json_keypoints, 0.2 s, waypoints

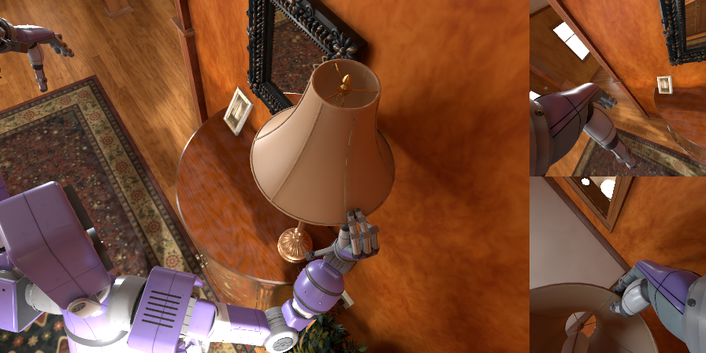R 239 -535 603, 48 29 83, -72 -42 56, 1, tips 15 35 125, 24 53 126, 6 51 125, -10 40 65. L 447 193 635, 0 0 -100, -100 0 0, 96, tips 15 12 123, 21 -106 124, 4 -106 125, -13 -107 122. Camera -82 -401 1246, 50 8 -87, 20 -98 3
{"right": {"points": [181.7, -569.1, 503.5, 246.5, -530.1, 597.3, 231.2, -539.2, 609.1], "thumb": [14.8, 35.5, 124.8], "index": [24.0, 52.7, 125.9], "middle": [6.5, 51.0, 125.3], "ring": [-9.8, 40.2, 65.5]}, "left": {"points": [446.8, 193.1, 755.0, 388.7, 193.1, 635.0, 504.7, 193.1, 634.9], "thumb": [15.0, 12.0, 123.1], "index": [21.1, -105.7, 124.2], "middle": [4.0, -106.2, 125.3], "ring": [-12.5, -106.9, 121.5]}}

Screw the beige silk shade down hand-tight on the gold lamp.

{"right": {"points": [181.9, -569.2, 503.4, 246.3, -530.5, 597.5, 232.0, -539.0, 608.7], "thumb": [14.8, 41.5, 123.8], "index": [23.0, 51.7, 124.9], "middle": [6.5, 48.0, 124.3], "ring": [-9.8, 40.2, 63.6]}, "left": {"points": [447.1, 193.1, 754.6, 389.0, 193.0, 634.7, 505.0, 193.0, 634.5]}}
